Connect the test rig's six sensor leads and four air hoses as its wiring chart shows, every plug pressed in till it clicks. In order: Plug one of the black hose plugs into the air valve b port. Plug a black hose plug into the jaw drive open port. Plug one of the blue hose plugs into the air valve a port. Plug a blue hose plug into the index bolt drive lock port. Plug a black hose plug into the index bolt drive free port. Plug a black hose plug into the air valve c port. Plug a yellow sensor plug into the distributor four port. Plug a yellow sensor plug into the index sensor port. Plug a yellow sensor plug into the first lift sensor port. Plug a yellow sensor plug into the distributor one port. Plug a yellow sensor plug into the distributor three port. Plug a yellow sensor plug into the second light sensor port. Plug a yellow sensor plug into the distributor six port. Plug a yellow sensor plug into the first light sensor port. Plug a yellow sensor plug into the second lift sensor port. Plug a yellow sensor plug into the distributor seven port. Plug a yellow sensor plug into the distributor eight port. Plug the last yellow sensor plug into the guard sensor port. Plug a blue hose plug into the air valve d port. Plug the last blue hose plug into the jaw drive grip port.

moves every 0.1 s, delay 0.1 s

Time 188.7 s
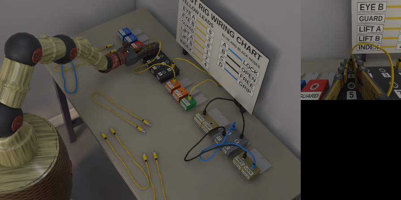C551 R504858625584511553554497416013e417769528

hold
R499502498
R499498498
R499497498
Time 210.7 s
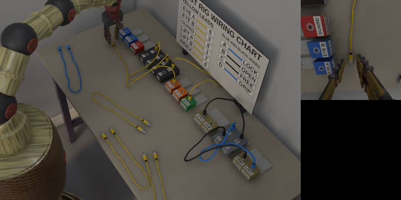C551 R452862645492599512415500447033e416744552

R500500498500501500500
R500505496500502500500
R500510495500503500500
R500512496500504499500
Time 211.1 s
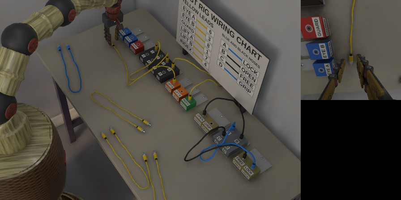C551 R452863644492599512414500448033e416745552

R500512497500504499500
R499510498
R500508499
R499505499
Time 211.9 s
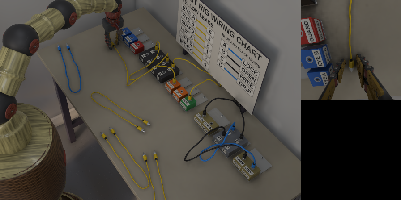C551 R453870644494599512412500452033e416749553

hold
hold
hold
hold
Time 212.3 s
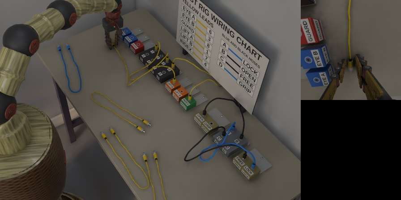C551 R452870644493599511412500452023e416750553

hold
hold
hold
hold
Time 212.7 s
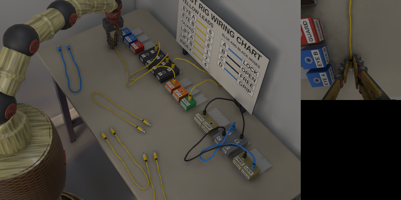C551 R452870644493599512412500452013e416750553

R499497498
R499493498
R499487499
R499482499
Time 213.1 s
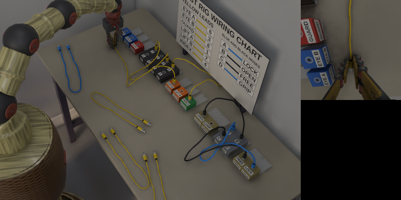C551 R453869644494599512412500452013e416749552

R499482498
R499484498
R499488499
hold
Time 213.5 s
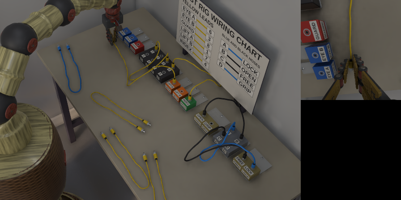C551 R453863644494599512412500452013e416744551

hold
hold
R500490499497497497500
R501483499493494493500
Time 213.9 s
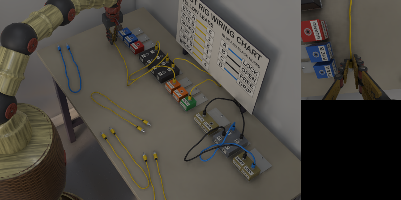C551 R453863644494599511412500452013e416744551

R501479501489490489500
R501479501487487486500
R503479501486485483500
R503480501486484481500
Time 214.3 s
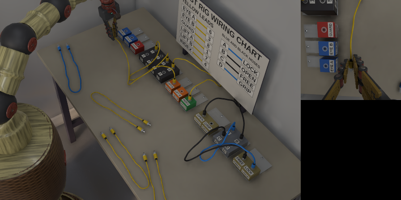C551 R454855645509599496422505438013e411744556

R503482499486484479500
R504483499488483479500
R504485499489482479500
R503486499490482478500
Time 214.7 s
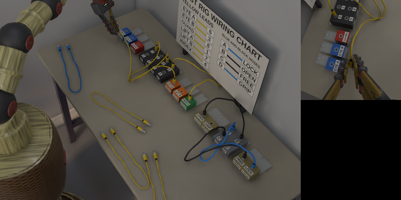C551 R456848645539591484441511420013e402746561

R503487498491481478500
R503487498493481478500
R504487497494481478500
R504488497495480478500
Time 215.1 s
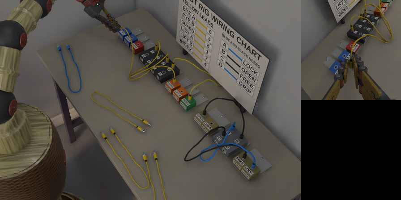C551 R458844645568572488469514406013e393744561

R506489497496480479500
R506489497496479479500
R508490497497479479500
R510492498498479480500
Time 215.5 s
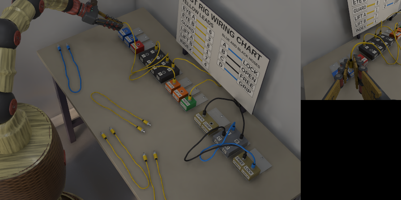C551 R461840644587548508502512401013e387742557

R513495499498478481500
R515499501499478482500
R515506503499479484500
R514512505499481486500
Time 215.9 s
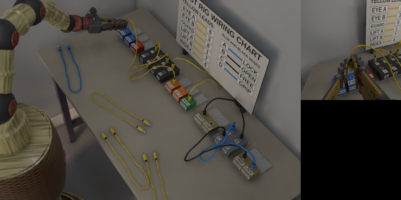C551 R467839645591525534534504406013e389744551

R513517505499484489500
R511520505499487493500
R506521503500492496500
R503519500
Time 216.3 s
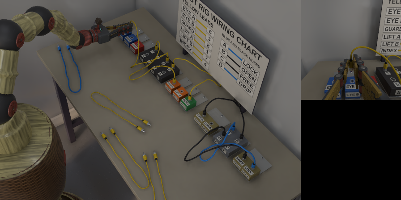C551 R472847648584514552553497415013e396753548

R500514499
R499508499
R499504498
Re499512494
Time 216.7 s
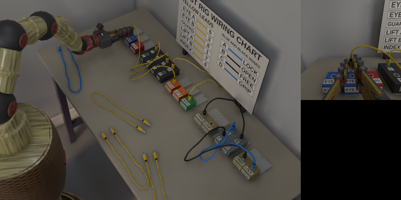C551 R473853648584513553554497416013e397760549

hold
Re499508496
hold
hold
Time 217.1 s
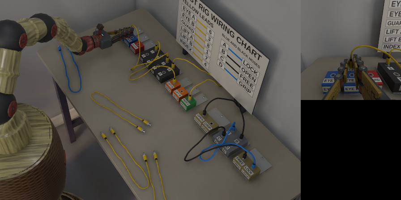C551 R473854648584513553554497416013e397761548

R500501498
R501504497
R501505498
R500503499
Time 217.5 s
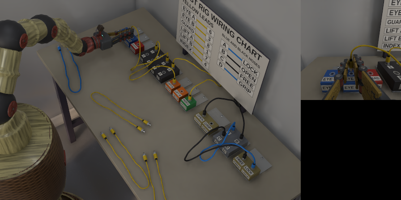C551 R473855647584513553554497416013e397763548

R500502498
R499501498
R499503499
R499505499
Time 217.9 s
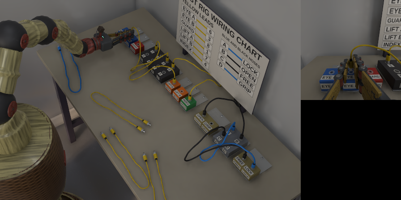C551 R473857647584513553554497416013e397764548

R499506499
R498508498
R498510498
R498511498499499501500
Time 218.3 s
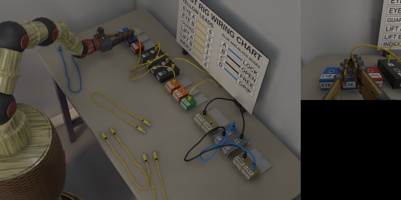C551 R473858647584511553554497416013e397766549

hold
hold
R499502498
R499498499
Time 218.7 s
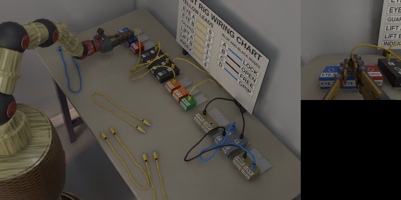C551 R473859647584511553554496416013e397768549

R499497499
hold
hold
R499497499500500500512
hold
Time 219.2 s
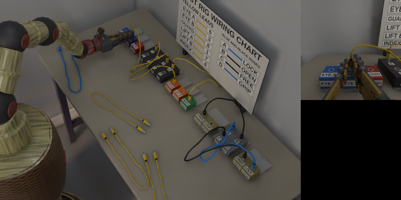C551 R473859647584513553554496416013e397766549

hold
hold
hold
hold
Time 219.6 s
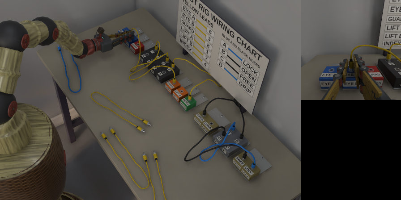C551 R473858648584513553554496416020e397766549

hold
hold
R494496494
R484493488
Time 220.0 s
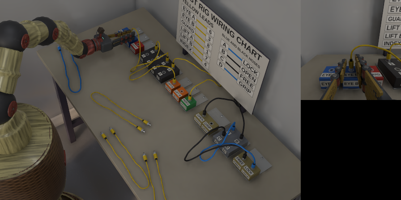C551 R473859647584513553554496416025e397766549

R475483483501500502500
R471468480504501505500
R472455479507504509500
R475450479509507514500
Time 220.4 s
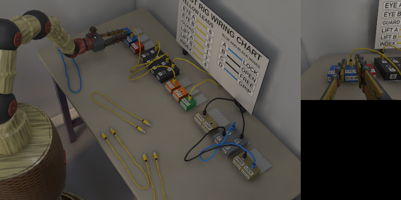C551 R463850640583515554554502416025e392755545

R483454475511510517508
R492465467512513519500e489459474
R500477460512516519500
R505485458513518519500
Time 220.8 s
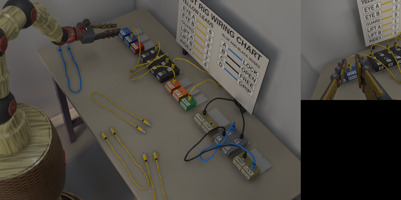C551 R457834628585528545537528411025e386733535

R508492459513519518500
R510496461513520517500
R511498464513521516500
R510499465514522516500
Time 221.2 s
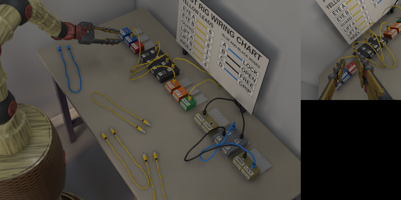C551 R460831612585543529504550414033e386722526

R510500467514523515500
R510501468514524514500
R509501469514524513500
R509502470513524513500
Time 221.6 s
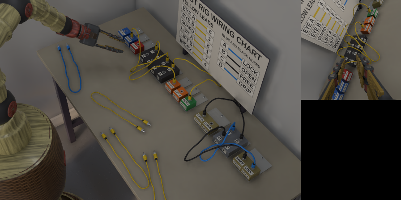C551 R464832598582557512466564431033e388716522

R509502471513525512500
R509502472514525511500
R508503473514525510500
R508503474513526509500
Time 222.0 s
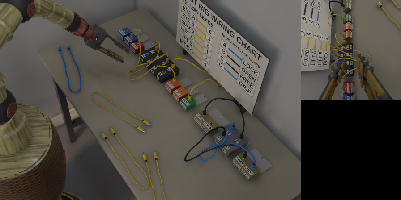C551 R468834586573569497436567463033e392713518

R508503474513526508500
R508503475513526508500
R508503475512526507500
R509503475512526506500
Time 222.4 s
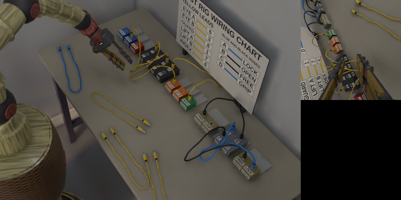C551 R472836576561578486421561503033e396711516

R508504475512526506500
R508503476512527506500
R508503476512527505500
R508503476512527504500
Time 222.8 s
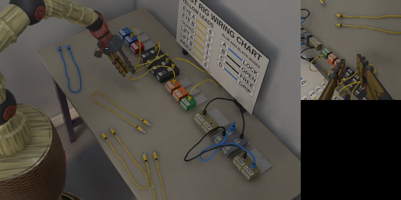C551 R475839566547586480426551544033e401710513

R508504476511527504500
R508504475510527503500
R509504475510528503500
R509504475511528502500
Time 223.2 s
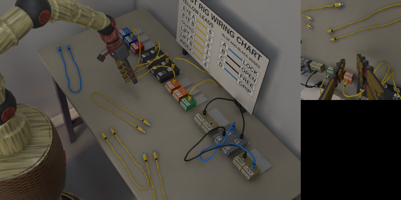C551 R479841556534591478449538577033e406709509

R509504475510527502500
R509505474510527502500
R510505474510528502500
R510506473509528501500
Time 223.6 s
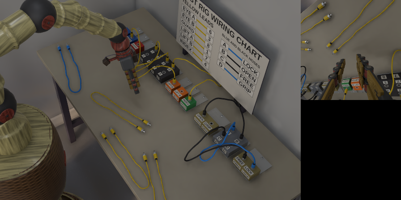C551 R483844546522596481484523596033e411709503

R511507472509528501500
R512508471508528501500
R512509470508527500500
R512512469508526500500
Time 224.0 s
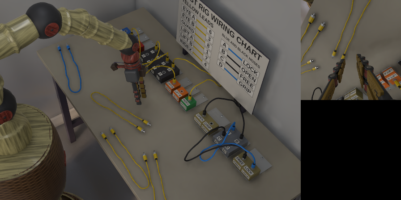C551 R488848534514598486525510596033e416709497

R510516472507524500500
R508521479505520500500
R505521488503514499500
R502518495503509499500
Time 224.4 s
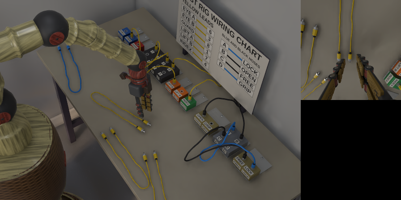C551 R493856524510599491555502584033e421712492

R499512498502505499500
R499505498
hold
hold
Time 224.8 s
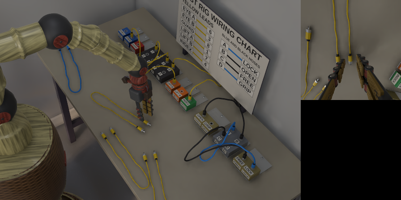C551 R493861524510599492560500580033e423716492

R499498499
R498501499
R498506499
R497511499
R498513499
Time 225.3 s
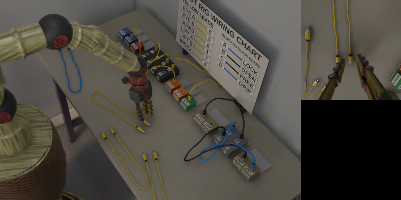C551 R492862523510599492560500580033e424716493

R498513499
R499511498
R499508499
R499505499
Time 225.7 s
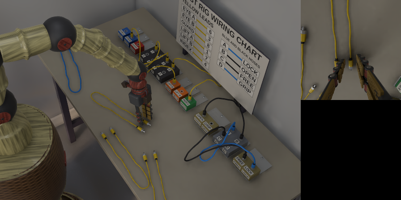C551 R492868524510599492560500580033e426720494

R499502499
Re498511499
R499500498
hold
